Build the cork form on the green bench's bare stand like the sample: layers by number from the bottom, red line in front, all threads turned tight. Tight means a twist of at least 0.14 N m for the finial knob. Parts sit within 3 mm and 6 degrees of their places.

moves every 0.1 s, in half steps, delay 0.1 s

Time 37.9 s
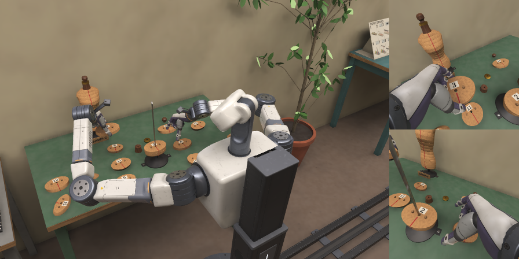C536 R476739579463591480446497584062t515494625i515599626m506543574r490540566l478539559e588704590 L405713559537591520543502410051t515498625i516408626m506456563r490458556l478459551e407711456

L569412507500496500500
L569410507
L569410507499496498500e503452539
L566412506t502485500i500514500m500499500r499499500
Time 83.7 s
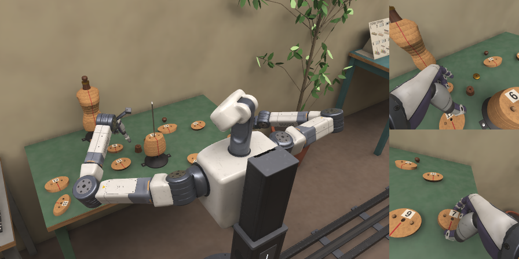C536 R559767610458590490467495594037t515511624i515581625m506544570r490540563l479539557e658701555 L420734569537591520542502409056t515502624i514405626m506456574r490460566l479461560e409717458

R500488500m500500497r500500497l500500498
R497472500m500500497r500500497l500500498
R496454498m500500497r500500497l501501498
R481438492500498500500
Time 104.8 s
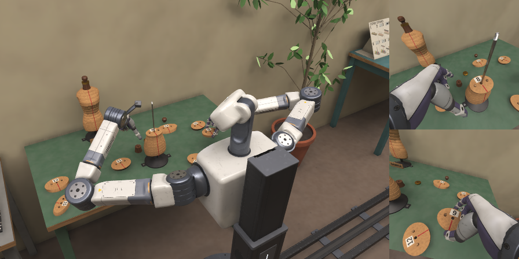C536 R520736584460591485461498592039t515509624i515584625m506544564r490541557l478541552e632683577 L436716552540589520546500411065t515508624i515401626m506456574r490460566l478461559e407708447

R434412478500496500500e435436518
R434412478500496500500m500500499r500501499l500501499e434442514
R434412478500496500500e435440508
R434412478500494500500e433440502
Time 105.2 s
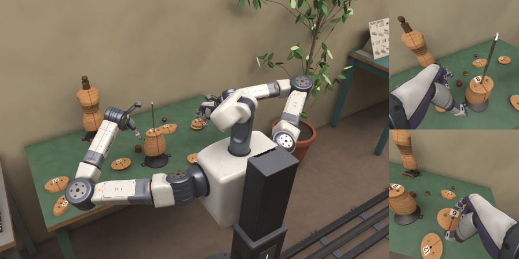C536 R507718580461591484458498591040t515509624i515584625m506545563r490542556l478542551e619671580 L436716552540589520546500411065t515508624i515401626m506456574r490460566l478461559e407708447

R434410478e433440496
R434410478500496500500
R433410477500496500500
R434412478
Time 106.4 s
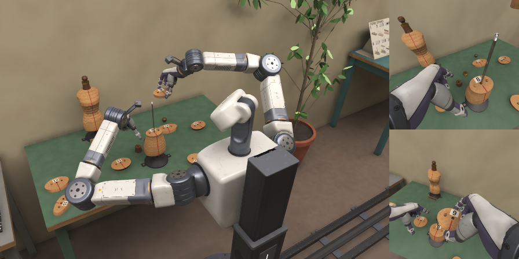C536 R464673565463591480450498587040t515509624i515584625m506545562r490543556l478542551e575646570 L436716552540589520546500411065t515508624i515401626m506456574r490460566l478461559e407708447

R448528483
R471522492
R490512497
hold
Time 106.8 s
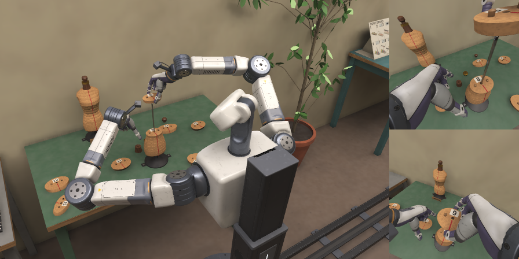C536 R456678563463591480449498586040t515509624i515584625m506545562r490543556l478542551e568647570 L436716552540589520546500411065t515508624i515401626m506456574r490460566l478461559e407708447

hold
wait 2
R499502498
R498506497500502500500
R496510498
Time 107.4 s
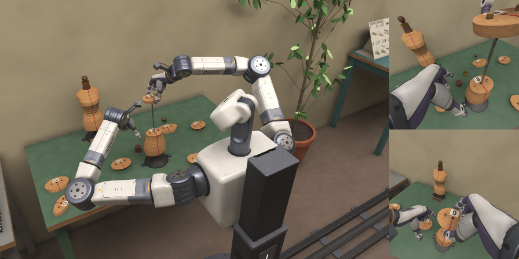C536 R456678563463591480449498586040t515509624i515584625m506545562r490543556l478542551e568647570 L436716552540589520546500411065t515508624i515401626m506456574r490460566l478461559e407708447

R497510500
R500510500
R501510502
R501510502e503498498
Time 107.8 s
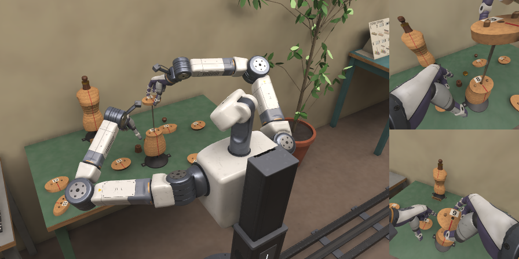C536 R456680563463591480450498586040t515509624i515584625m506545562r490543556l478542551e567648570 L436716552540589520546500411065t515508624i515401626m506456574r490460566l478461559e407708447

R500510500
hold
hold
hold
R500524500
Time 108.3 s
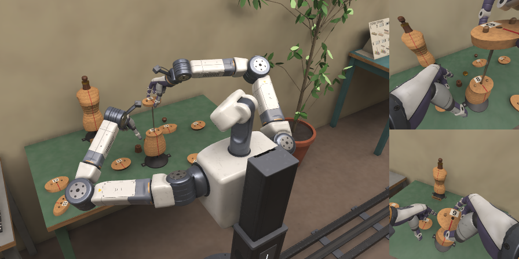C536 R456682563463591480450498586040t515509624i515584625m506545562r490543556l478542551e568647570 L436716552540589520546500411065t515508624i515401626m506456574r490460566l478461559e407708447

R500552500
R501584502
R500600503e496528521
R500610500e492530519
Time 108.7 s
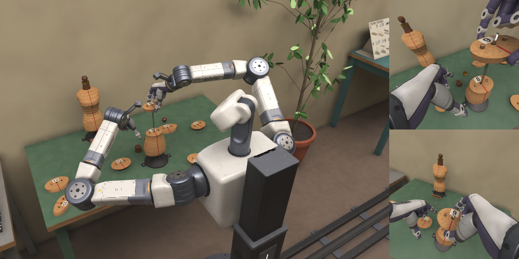C536 R456694563463591480450498586040t515509624i515584625m506545562r490543556l478542551e567652573 L436716552540589520546500411065t515508624i515401626m506456574r490460566l478461559e407708447

R500608500e488532517
R502596499e488534517
R500578500e488530514
R500554500e490522510
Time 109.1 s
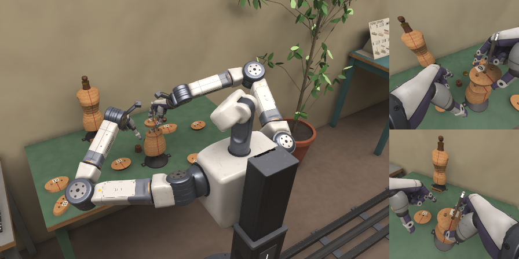C536 R456716563463591480450498586040t515509624i515584625m506545562r490543556l478542551e565658577 L436716552540589520546500411065t515508624i515401626m506456574r490460566l478461559e407708447

R500532500e494512505
R500520500
R502516499
R500510500
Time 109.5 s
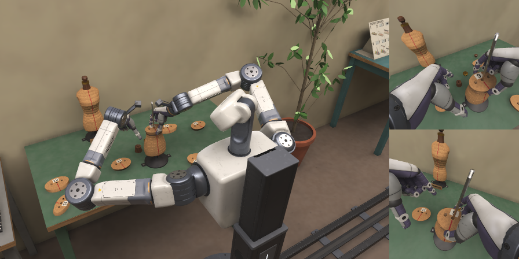C536 R456721563463591480450498586040t515509624i515584625m506545562r490543556l478542551e564661577 L436716552540589520546500411065t515508624i515401626m506456574r490460566l478461559e407708447

hold
hold
hold
R500500500t500508500i501492500
Rt500499500i500499500
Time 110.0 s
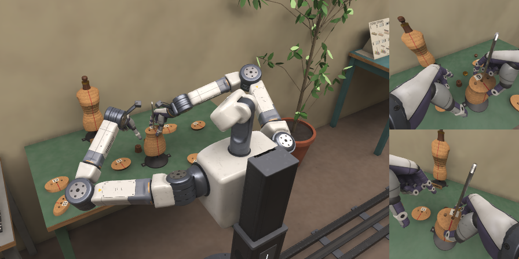C536 R456722563463591480450498586040t515509624i515584625m506545562r490543556l478542551e564661578 L436716552540589520546500411065t515508624i515401626m506456574r490460566l478461559e407708447

Rt500498500i500502500
Rt500496500i500504500
Rt500490500i500511500m500499503r500499502l500499501
Rt500488500i500513500m500499507r500497503l501497503
Rt500492500i500509500m500498507r500498506l501497504
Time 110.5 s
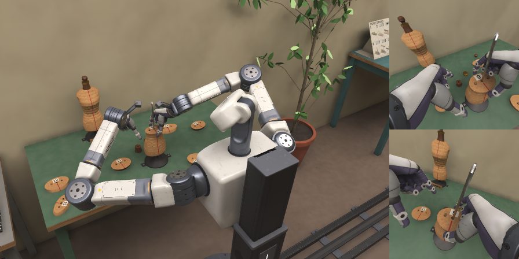C536 R456722563463591480450498586055t515499625i515595626m506544565r490541557l478541552e564661578 L436716552540589520546500411065t515508624i515401626m506456574r490460566l478461559e407708447

Ri500503500m500499507r500499504l501498506
Ri500499500m500500505r500500503
Rm500501504r500500502l500500503
R503492500r500500502l500500502
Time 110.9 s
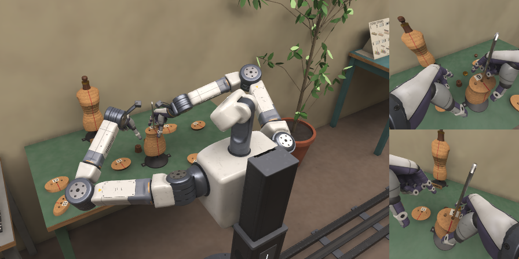C536 R456722563463591480450498586059t515496625i515598626m506543573r490540562l479539557e564661578 L436716552540589520546500411065t515508624i515401626m506456574r490460566l478461559e407708447

R505482503r500500502
R519468511r500500502l500500502
R537456521r500500502
R557458537r500500502e569486509
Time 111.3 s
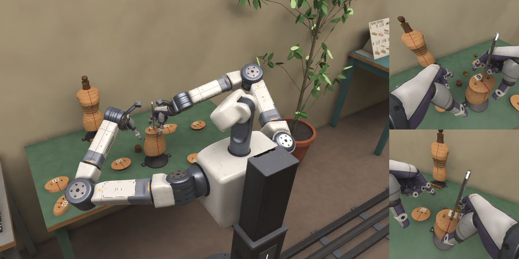C536 R458717564463591480450498586059t515496625i515597625m506544574r490540564l478539559e569659578 L436716552540589520546500411065t515508624i515401626m506456574r490460566l478461559e407708447

R571474551500498500500l501500500e585496514
R573502567499494498500e587516520
R565532579499492498500e582538527
R555552586499490498500e570552527
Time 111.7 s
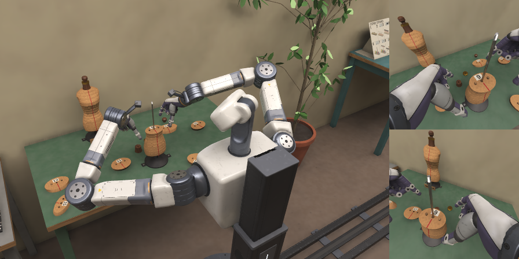C536 R473715577464591479447498585059t515496625i515597625m506544574r490540566l479539560e586661582 L436716552540589521546500411065t515508624i515401626m506456574r490460566l478461559e407708447

R551562590499488498500e564556523
R551560590499488498500e559552517
R552560589500490500500e554550513
R552560589498490501500e550552512
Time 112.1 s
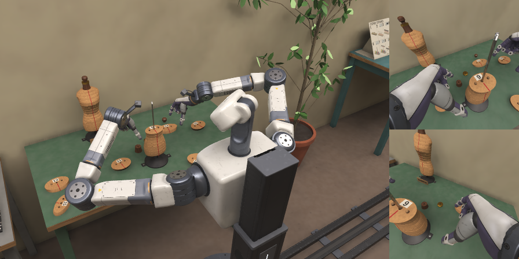C536 R483726593466591476441500581059t515496625i515597625m506544574r490540566l479539560e598672586 L436716552540589520546500411065t515508624i515401626m506456574r490460566l478461559e407708447

R551558587499490498500e540550509
R551560590499490498500e536552507
R549560588500488500500e528552506 L500500500
R551560590500488500500
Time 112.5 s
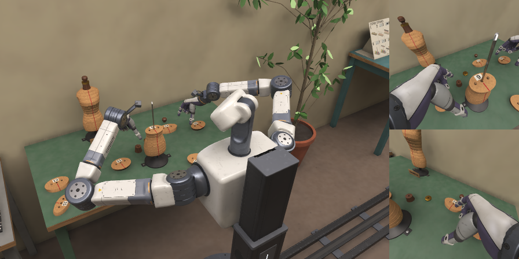C536 R493738611468591472435501576059t515496625i515597625m506544574r490540566l479539560e606683587 L436716552540589520546500411065t515508624i515401626m506456574r490460566l478461559e407708447

R551558587499488498500
R550556586499490498500
R547556582500490500500
R539546569502492499500
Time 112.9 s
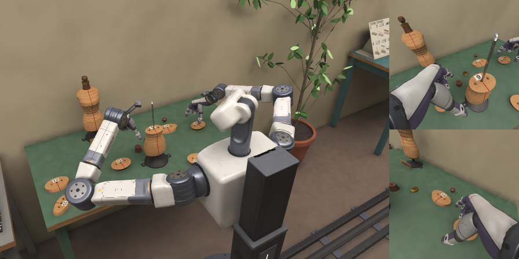C536 R505751630471590468429502570059t515496625i515597625m506544574r490540566l479539560e607695588 L436716552540589520546500411065t515508624i515401626m506456574r490460566l478461559e407708447

R531536552502494499500
R518520532502496499500
R508510514
hold
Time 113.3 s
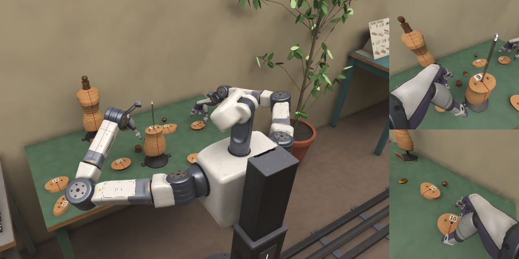C536 R509756638473591468427502568059t515496625i515597625m506544574r490540566l479539560e606700589 L436716552540589520546500411065t515508624i515401626m506456574r490460566l478461559e407708447

hold
R499518498
R500538500e496514501
R500546500e491514502
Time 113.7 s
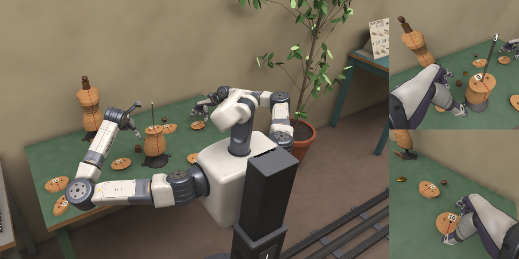C536 R509759637473591468427502568059t515496625i515597625m506544574r490540566l479539560e606702589 L436716552540589520546500411065t515508624i515401626m506456574r490460566l478461559e407709447

R500538500
R500530500
R500524500
R498512501
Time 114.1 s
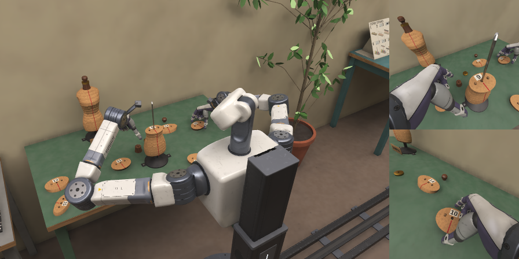C536 R509766638473591468427502568059t515496625i515597625m506544574r490540566l479539560e605704589 L436716552540589520546500411065t515508624i515401626m506456574r490460566l478461559e407708447

hold
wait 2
R500500500501498502500t500511500i500489500
R500498500
Rt500510500i500490500
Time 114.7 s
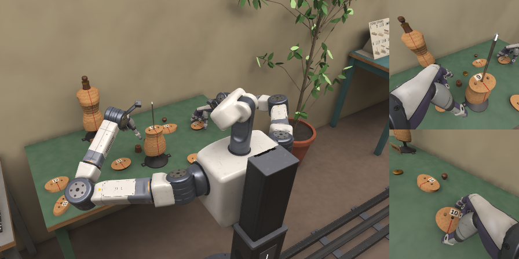C536 R509766638473591468426501568051t515502625i515591626m506544574r490540566l479539560e605705589 L436716552540589520546500411065t515508624i515401626m506456574r490460566l478461559e407708447

Rt500499500i501500500
Rt500505501i501495501m500500498r500500498l500501498
Rt500511501i501489501m500500497r500500497l500500497
Rt500513500i500488500m500500497l501500497
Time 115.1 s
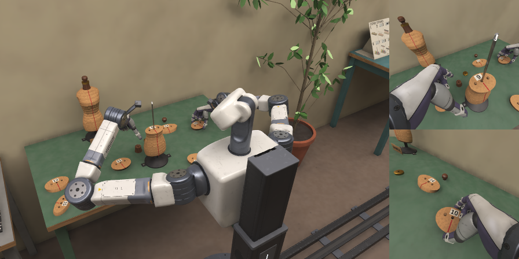C536 R509766638472591468426501567047t515504625i515589626m506544573r490540565l479539559e605705589 L436716552540589520546500411065t515508624i515401626m506456574r490460566l478461559e407708447

Rt501513500i500487500m500500497r500500497l501500497
R500492500m500500497r500500497
R500478500m500500497l500500498
R499458496m500500497r500500497l500500498
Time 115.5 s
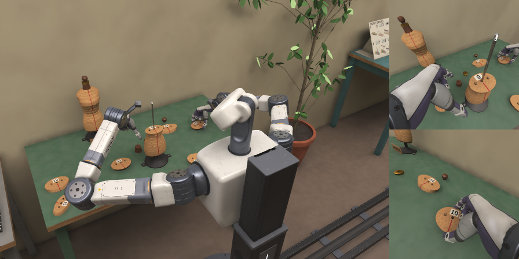C536 R509764638472591468426501568046t515505625i515588626m506544569r490540561l479539555e605704589 L436716552540589520546500411065t515508624i515401626m506456574r490460566l478461559e407708447

R494442489500502500500m500500497l500500498
R480426472500504500500
R468418454500506500500m500500497r500501498l500501498e510444497
R460412443500506500500e505438496
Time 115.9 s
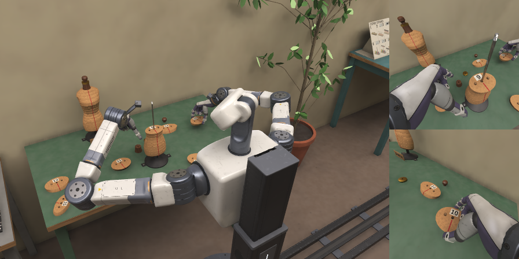C536 R507753634472591469428501569046t515505625i515588626m506544566r490540559l479539553e607696588 L436716552540589520546500411065t515508624i515401626m506456574r490460566l478461559e407707447

R457412439500506500500e495438497
R456412438498506501500m500501498r499501499l500501499e491438495
R457412439498506501500e488442494
R459412438499506498500
